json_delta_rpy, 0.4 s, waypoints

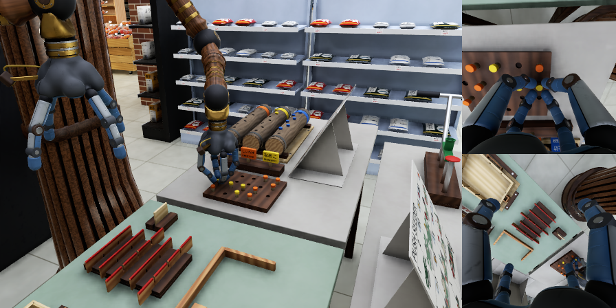R 474 -423 339, 0 0 -100, 0 100 0, 195, tips 0 -110 179, 109 0 179, 0 109 179, -109 0 179. L 530 40 46, 0 0 -100, -68 -73 0, 20, tips 0 21 178, 20 0 177, 0 -19 177, -20 0 177. Base. Camera 1100 -882 621, -45 79 -41, 87 48 -2

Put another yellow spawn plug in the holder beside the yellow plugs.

{"right": {"position": {"x": -0.1, "y": 0.2, "z": 0.1}}, "left": {"position": {"x": 0.2, "y": 0.5, "z": -4.2}, "rotation": {"roll": -0.1, "pitch": -0.1, "yaw": 0.0}, "grip": 0.05, "thumb": {"thumb_x": 0.0, "thumb_y": -5.5, "thumb_z": 1.0}, "index": {"index_x": -4.8, "index_y": 0.0, "index_z": 1.9}, "middle": {"middle_x": 0.0, "middle_y": 4.8, "middle_z": 1.9}, "ring": {"ring_x": 4.8, "ring_y": 0.0, "ring_z": 1.9}}, "base": {"forward": 0.2, "left": 0.1, "turn_left": 0.0}}
